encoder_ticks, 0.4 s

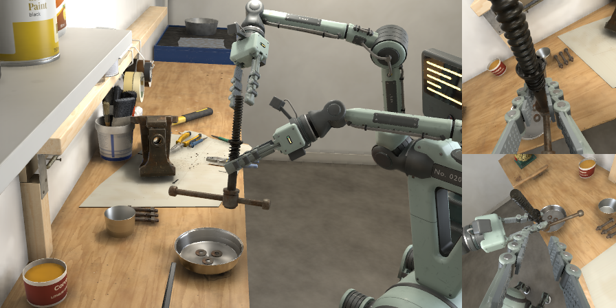R joints 156 -6 117 78 72 97 -49, 559 -369 312, 59 44 -68, 11 -87 -48, 34. L joints 128 -6 -107 67 -79 36 -156, 652 -295 196, 60 -61 -52, -78 -59 -22, 18. Torso joints 254. Camera 1445 455 678, -67 -64 -39, -71 71 5
3824,1981,3381,2934,2863,3155,1486,34,3504,1981,832,2812,1145,2456,268,18,254

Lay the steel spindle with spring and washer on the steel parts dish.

3858,1999,3422,3010,2880,3147,1338,34,3457,2049,918,2820,1253,2495,246,0,254
